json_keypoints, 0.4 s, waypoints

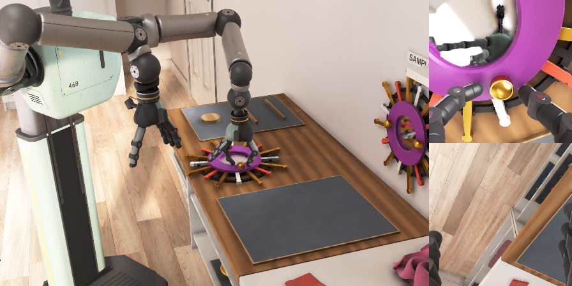R 479 -74 269, 0 0 -100, 0 100 0, 126, tips 0 -75 145, 23 74 147, 0 74 147, -23 74 147. L 455 340 49, 0 -1 -100, 92 39 0, 38, tips 0 29 145, 23 -102 129, 0 -27 146, -23 -101 131. Base. Camera 1490 -1001 939, -59 68 -43, 77 63 -4
{"right": {"points": [479.7, -73.8, 388.5, 479.3, -147.2, 268.7, 479.4, -1.1, 268.3], "thumb": [0.0, -75.3, 145.1], "index": [23.0, 73.6, 146.7], "middle": [0.0, 73.6, 146.7], "ring": [-23.0, 73.6, 146.7]}, "left": {"points": [454.3, 341.1, 168.7, 481.4, 351.2, 48.7, 428.3, 329.0, 48.6], "thumb": [0.0, 28.5, 144.7], "index": [23.0, -102.4, 128.8], "middle": [0.0, -26.7, 146.2], "ring": [-23.0, -100.6, 131.0]}, "base": [0.0, 0.0, 0.000]}

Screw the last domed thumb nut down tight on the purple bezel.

{"right": {"points": [479.6, -73.8, 388.7, 479.4, -147.1, 268.8, 479.5, -1.0, 268.6]}, "left": {"points": [454.3, 341.3, 167.4, 477.2, 349.6, 47.4, 432.2, 331.0, 47.5], "thumb": [0.0, 23.5, 144.7], "index": [23.0, -102.0, 129.2], "middle": [0.0, -22.7, 146.2], "ring": [-23.0, -102.6, 129.0]}}
